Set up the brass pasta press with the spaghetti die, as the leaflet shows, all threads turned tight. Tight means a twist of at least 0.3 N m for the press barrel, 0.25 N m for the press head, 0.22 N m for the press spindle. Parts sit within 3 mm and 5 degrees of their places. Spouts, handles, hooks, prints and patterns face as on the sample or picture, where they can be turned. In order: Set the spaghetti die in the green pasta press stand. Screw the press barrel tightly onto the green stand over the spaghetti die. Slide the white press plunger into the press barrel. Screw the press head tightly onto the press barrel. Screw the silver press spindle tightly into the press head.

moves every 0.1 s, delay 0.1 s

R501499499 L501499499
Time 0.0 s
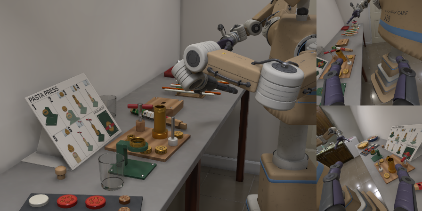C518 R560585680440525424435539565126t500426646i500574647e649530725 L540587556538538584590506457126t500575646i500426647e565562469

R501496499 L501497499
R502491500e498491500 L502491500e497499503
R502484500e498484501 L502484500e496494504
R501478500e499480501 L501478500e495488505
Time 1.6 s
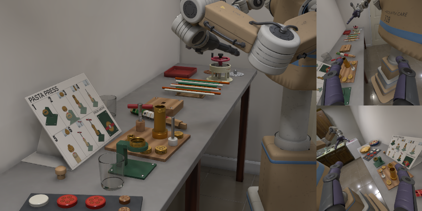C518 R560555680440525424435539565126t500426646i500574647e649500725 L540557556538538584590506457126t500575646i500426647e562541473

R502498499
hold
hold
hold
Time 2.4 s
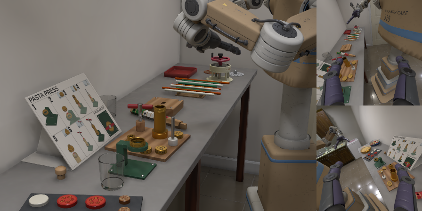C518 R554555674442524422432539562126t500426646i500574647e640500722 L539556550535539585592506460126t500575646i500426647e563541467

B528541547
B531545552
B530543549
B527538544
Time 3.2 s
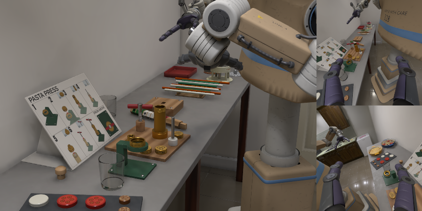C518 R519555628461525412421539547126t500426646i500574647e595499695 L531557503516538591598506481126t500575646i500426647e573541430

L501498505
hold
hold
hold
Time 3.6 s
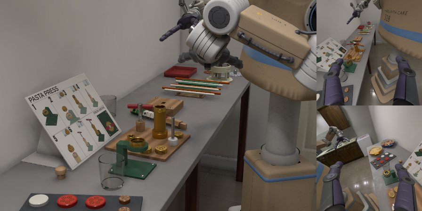C518 R519555630460525412421539547126t500426646i500574647e594500696 L531557505516538591598506481126t500575646i500426647e572541430

hold
hold
hold
hold
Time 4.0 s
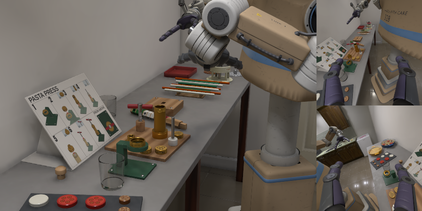C518 R519555629460525412421539547126t500426646i500574647e594500696 L531557505516538591598506481126t500575646i500426647e573541430

R499504499499502496500t500510500i500490500
R497510497497503491500t500512500i500488500
R496516495496504487500t500511500i500489500
R495519495496505485500t500508499i500490499
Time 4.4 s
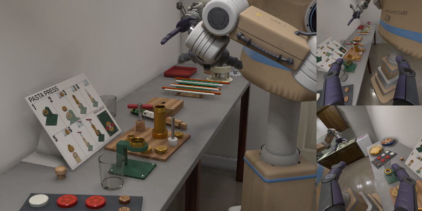C518 R518560628460526412428550548109t500437646i500562647e591502697 L531557505516538591598506481126t500575646i500426647e572541430

R495521495496505484500t500506500i500489500
R495521495497505484500t500506500i500489500
R495521494498504483500t500506500i500488500
R495522493498503483500t500507500i500489500
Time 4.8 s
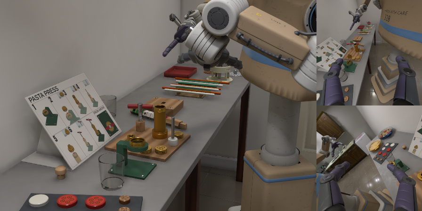C518 R515570626461531413447569549089t500445646i500550647e584508700 L531557505516538591598506481126t500575646i500426647e573541430

R494523493499503483500t500507500i500489500
R494524493500503483500t500508500i500495500
R495525492501502483500t500508500i500495500
R495525492502502483500t500508500i500496500
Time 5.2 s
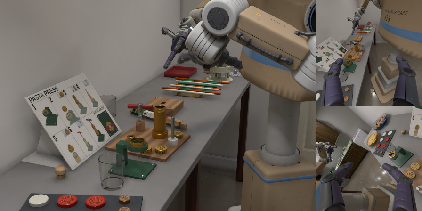C518 R512580624466538414465580549072t500453646i500541647e578513701 L530557505516538591598506481126t500575646i500426647e573541430

R494526492504502483500t500508500
R495526491506501483500t500502500i500491499
R495526491507500484500t500513498i500476495
R495526492508500485500t500505499i500493499
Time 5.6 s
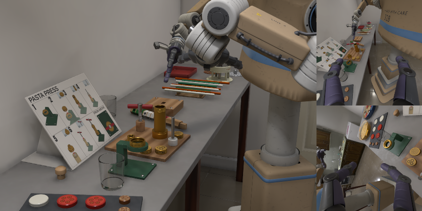C518 R509594620478552417491583555052t500462646i500531646e568526701 L531557505516538591598506481126t500575646i500426647e573541430

R495525493510500486500t500501500i500507501
R496525493513500487500t500495501
R497524494514500489500
R497523494515500490500
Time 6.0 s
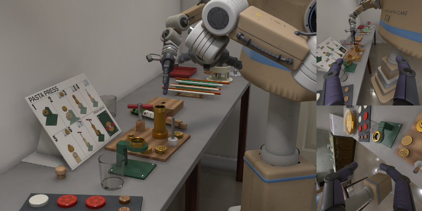C518 R506606617490568427507573568057t500463646i500536647e558539698 L530557505516538591598506481126t500575646i500426647e573541430

R497520495517500493500
R497518496518500495500
R497518498519500498500
R497516498518500501500
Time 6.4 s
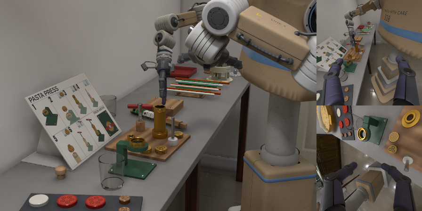C518 R504616616496585447512553584059t500462646i500537647e546548690 L530557505516538591598506481126t500575646i500426647e573541430

R497516498518500503500
R496516499518500505500
R495516499517500507500e477505477
R493516499515500509500e480503479
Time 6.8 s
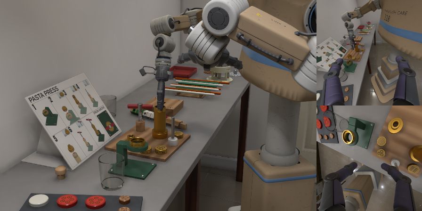C518 R502624616490595470510531595059t500462646i500537647e536552681 L531557505516538591598506481126t500575646i500426647e573541430

R492518498514500511500e481503478
R492521498513499512500e484506478
R490526498512499513500e489514479
R489533498510499513500e496521481
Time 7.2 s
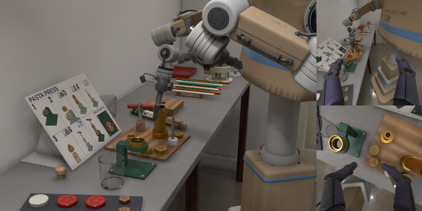C518 R496634615474596490505512599059t500462646i500537647e530555673 L531557505516538591598506481126t500575646i500426647e573541430

R491538499507499510500e503525485
R493541501505501506500e506526487
R495534503504502502500e504520488
R497525504503502501500
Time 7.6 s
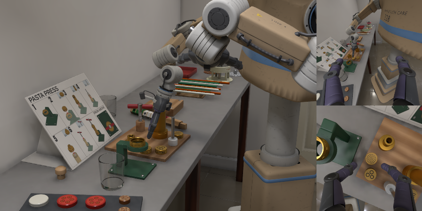C518 R492651616466594499505503600059t500462646i500537647e531565666 L531557505516538591598506481126t500575646i500426647e573541430

R499516503502501501500
R501509502501501500500
R501504501501501500500
R501502501
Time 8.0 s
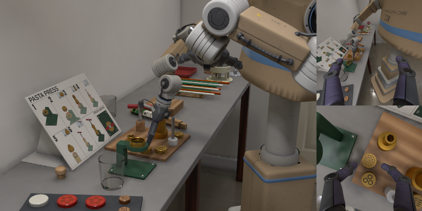C518 R491656616466594502507500600059t500462646i500537647e531567664 L531557505516538591598506481126t500575646i500426647e573541430

hold
hold
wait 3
R502497501
hold
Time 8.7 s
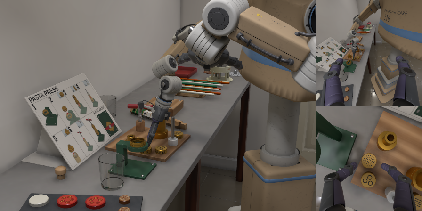C518 R492656617466594502507500600059t500462646i500537647e531567664 L531557505516538591598506481126t500575646i500426647e573541430

hold
hold
R499504500t500503500i500496500
R497509500t500507499i500489498
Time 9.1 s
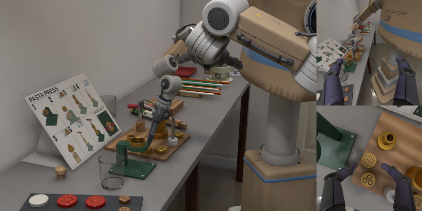C518 R491657617466594502507500600058t500462646i500537647e531568664 L531557505516538591598506481126t500575646i500426647e573541430

R496513500t500503499i500495499
R496514500500499500500t500499500i500502500
R496510500
R498506501
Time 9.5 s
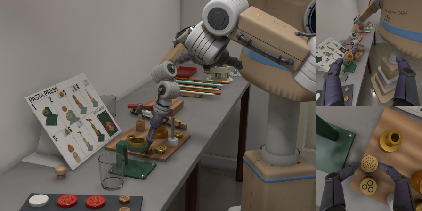C518 R489663617466594503506499600053t500465646i500534646e531570662 L531557505516538591598506481126t500575646i500426647e573541430

R500502500
R501500500
hold
R501499501
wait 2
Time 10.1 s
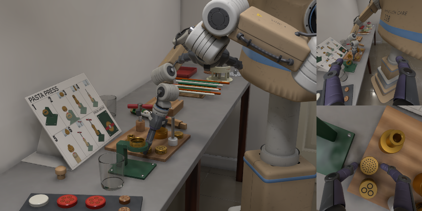C518 R489664617466594502506500600055t500464646i500536646e531570662 L531557505516538591598506481126t500575646i500426647e573541430

Rt500505500i500495500
hold
Rt500505500i500495500
Rt500505500i500495500
Rt500505500i500495500
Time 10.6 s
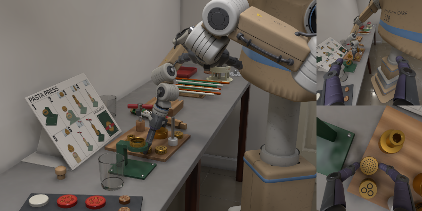C518 R489664617466594502506500600044t500470646i500530647e531570662 L531557505516538591598506481126t500575646i500426647e573541430

Rt500501500i500495500
Rt500505499i500491498
Rt500512497i500482495
Rt500518495i500475492
Ri500476492
R501497500t500518495i500475492
R501492500
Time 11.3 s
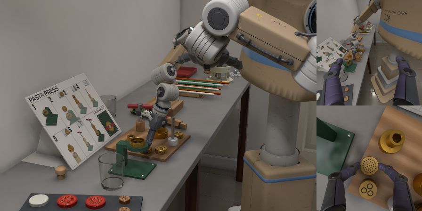C518 R489664617466594502506500600040t500472646i500528646e531570662 L531557505516538591598506481126t500575646i500426647e573541430

R501484500
R501472501500498500500
R501459500500494500500
R499452491500490499500
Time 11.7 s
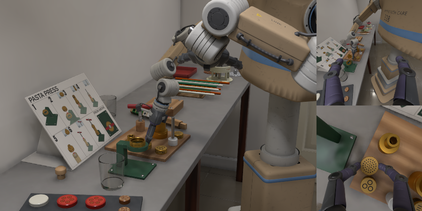C518 R489655616466594501503500600040t500472646i500529646e530565665 L531557505516538591598506481126t500575646i500426647e573541430

R497451480500487499500
R494461465500485499500
R492472453500484500500
R493482452501486500500e480491462
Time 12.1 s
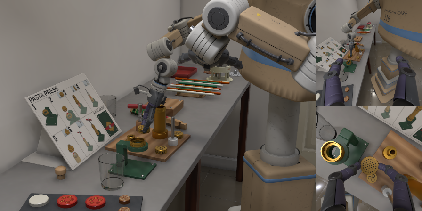C518 R486637605467594494483501599040t500472646i500529646e523559658 L531557505516538591598506481126t500575646i500426647e573541430

R494487456500490500500e482489462
R496493466500494500500e488493469
R498498476500497501500e494498477
R499501486
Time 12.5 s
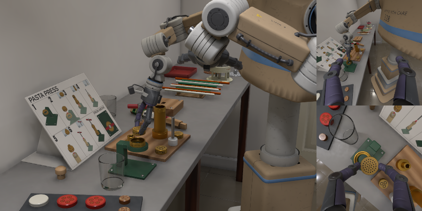C518 R483633587468594490470500595040t500472646i500529646e517556644 L530557504516538591598506481126t500575646i500426647e573541430

R500503495
R501503499
hold
hold
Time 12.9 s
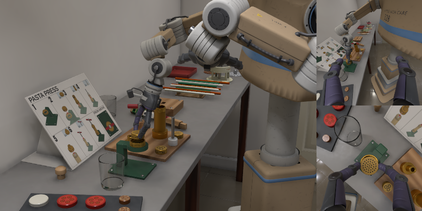C518 R483635584467594490470500595040t500472646i500529646e517557643 L531557504516538591598506481126t500575646i500426647e573541430

R501498501
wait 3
R501501501
R501503501
R502504501
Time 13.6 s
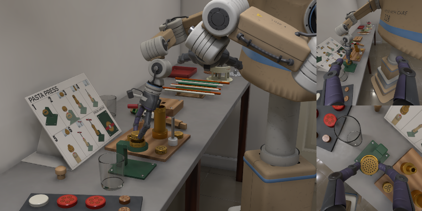C518 R482636584467594490470500595040t500472646i500529646e517557643 L531557504516538591598506481126t500575646i500426647e573541430

R502504501
R501504501
R501504501
R502503501
